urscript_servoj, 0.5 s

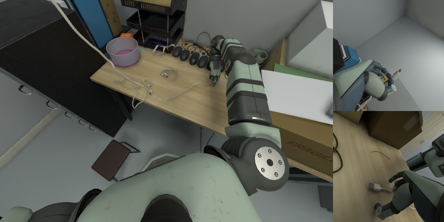R joints 101 30 -5 32 -31 -107 -161, 486 -453 765, 0 1 -100, -96 29 0, 43, tips 12 1 100, 13 78 101, 6 37 62, -9 34 56. L joints 142 52 116 102 53 6 52, 393 111 1424, 24 -92 32, -97 -26 0, 0, tips 14 -31 91, 17 -43 92, 5 -37 53, -8 -37 47. Torso joints 568. Camera 115 -22 1282, 45 -16 -88, -33 -94 0
servoj([1.7687, 0.5265, -0.0883, 0.5528, -0.5333, -1.8619, -2.8119]) # right
rq_move(117) # right
set_thumb([0.012, 0.001, 0.100]) # right
set_index([0.013, 0.078, 0.101]) # right
set_middle([0.006, 0.037, 0.062]) # right
set_ring([-0.009, 0.034, 0.056]) # right
servoj([2.4703, 0.9001, 2.0258, 1.7784, 0.9217, 0.0996, 0.8989]) # left
rq_move(255) # left
set_thumb([0.014, -0.031, 0.091]) # left
set_index([0.017, -0.043, 0.092]) # left
set_middle([0.005, -0.037, 0.053]) # left
set_ring([-0.008, -0.037, 0.047]) # left
set_torso([0.568])

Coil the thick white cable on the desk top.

servoj([1.8040, 0.5388, -0.0587, 0.6059, -0.4714, -1.8496, -2.7283]) # right
rq_move(119) # right
set_thumb([0.012, 0.002, 0.099]) # right
set_middle([0.006, 0.037, 0.063]) # right
set_ring([-0.008, 0.034, 0.055]) # right
set_thumb([0.015, -0.039, 0.087]) # left
set_index([0.017, -0.035, 0.087]) # left
set_middle([0.005, -0.038, 0.053]) # left
